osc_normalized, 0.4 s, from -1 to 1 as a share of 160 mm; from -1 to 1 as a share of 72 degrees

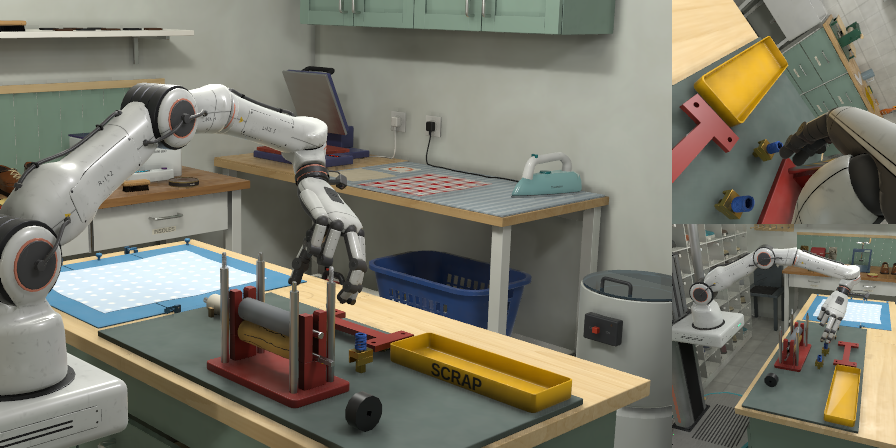R 689 38 145, -34 1 -94, -1 -100 -1, 123, tips 22 -6 176, 33 136 178, 9 139 177, -14 57 93, -30 56 84. Base. Camera -561 -1324 660, 67 71 -21, 73 -68 1

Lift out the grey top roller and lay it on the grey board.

[-0.107, -0.031, 0.482, 0.018, -0.030, 0.142, -0.23, 0.002, 0.104, 0.001, -0.001, -0.103, 0.001, 0.000, -0.104, 0.000, 0.000, 0.000, 0.000, 0.000, 0.000, 0.000, 0.000, 0.000, 0.000]
